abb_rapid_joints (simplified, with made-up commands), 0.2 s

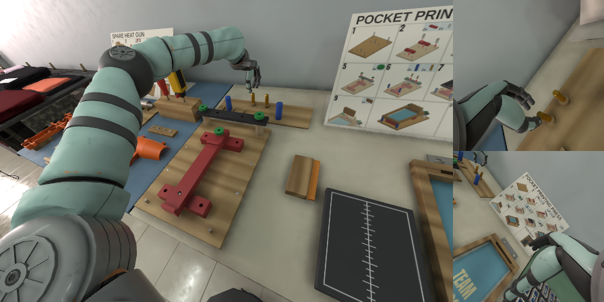R joints 107 91 -62 106 124 -89 51, 540 -272 1084, 0 0 -100, 94 34 0, 81, tips 13 -10 103, 18 89 104, 3 90 105. L joints 114 66 -107 59 122 -52 29, 729 364 933, -1 0 -100, -100 0 1, 23, tips 13 -22 104, 20 -58 105, 5 -57 105. Torso joints 144. Base. Head 36 35. Camera 202 52 1253, 49 49 -72, 57 -81 -16
T_ROB_R: MoveAbsJ [107.5,91.0,-61.7,106.3,124.1,-88.5,51.0], v10, fine, tool0;
T_ROB_R: g_MoveTo 80.6;
T_ROB_R: Set_thumb [12.7,-10.5,103.3];
T_ROB_R: Set_index [17.8,89.1,104.2];
T_ROB_R: Set_middle [3.4,89.7,105.2];
T_ROB_L: MoveAbsJ [113.5,65.9,-107.4,59.1,121.7,-52.2,29.3], v10, fine, tool0;
T_ROB_L: g_MoveTo 22.8;
T_ROB_L: Set_thumb [12.8,-21.9,104.2];
T_ROB_L: Set_index [19.9,-57.6,104.9];
T_ROB_L: Set_middle [5.4,-56.9,104.8];
Set_torso [144.5];
Set_base [0.0,0.0,0.0];
Set_head [36.2,34.6];

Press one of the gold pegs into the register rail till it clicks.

T_ROB_R: MoveAbsJ [107.7,91.1,-61.6,106.2,124.3,-88.7,51.0], v10, fine, tool0;
T_ROB_R: Set_thumb [12.6,-10.3,103.3];
T_ROB_R: Set_index [17.8,89.0,104.3];
T_ROB_R: Set_middle [3.4,89.6,105.3];
T_ROB_L: MoveAbsJ [114.3,65.9,-109.7,59.6,121.9,-50.1,29.0], v50, fine, tool0;
T_ROB_L: g_MoveTo 23.6;
T_ROB_L: Set_thumb [12.4,-20.9,104.5];
T_ROB_L: Set_index [20.0,-57.2,105.0];
T_ROB_L: Set_middle [5.3,-56.9,104.9];
Set_torso [143.6];
Set_base [0.1,0.1,0.0];
